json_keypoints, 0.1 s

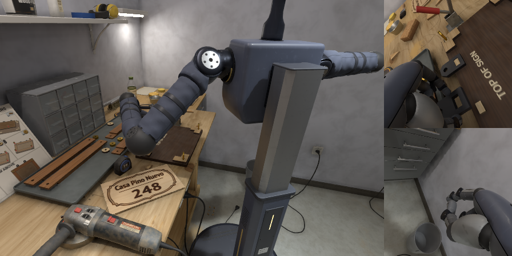R 451 -426 136, 0 0 -100, 98 20 0, 0, tips 33 78 94, 29 109 122, 5 40 64, -10 38 59, -22 37 54. L 347 429 82, 0 0 -100, -87 50 0, 20, tips 15 -23 124, 15 -71 125, 7 -45 63, -10 -43 56, -22 -42 51. Base. Camera -638 480 586, 86 -26 -45, -27 -96 4
{"right": {"points": [450.8, -425.9, 256.4, 441.3, -427.9, 136.4, 460.9, -424.0, 136.5], "thumb": [33.0, 77.7, 94.1], "index": [28.6, 109.3, 121.8], "middle": [5.5, 40.5, 64.2], "ring": [-10.0, 37.6, 58.8], "little": [-22.0, 37.3, 54.5]}, "left": {"points": [346.2, 428.7, 201.6, 329.2, 439.0, 81.5, 364.0, 419.0, 81.6], "thumb": [15.2, -22.7, 124.2], "index": [14.8, -71.0, 125.0], "middle": [6.6, -44.8, 63.0], "ring": [-10.0, -43.1, 55.9], "little": [-22.0, -42.1, 50.6]}, "base": [0.0, 0.0, 0.000]}

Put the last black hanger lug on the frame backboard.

{"right": {"points": [451.1, -426.0, 256.3, 441.6, -428.1, 136.2, 461.2, -424.1, 136.3], "thumb": [33.0, 77.9, 94.6], "index": [28.5, 109.1, 121.7], "ring": [-10.1, 37.9, 58.8], "little": [-21.8, 37.8, 54.6]}, "left": {"points": [347.1, 429.2, 201.5, 336.3, 435.7, 81.6, 357.9, 423.4, 81.5], "thumb": [17.0, -32.7, 122.2], "index": [16.0, -61.4, 123.2], "ring": [-10.2, -43.3, 55.8], "little": [-21.7, -42.1, 50.5]}}
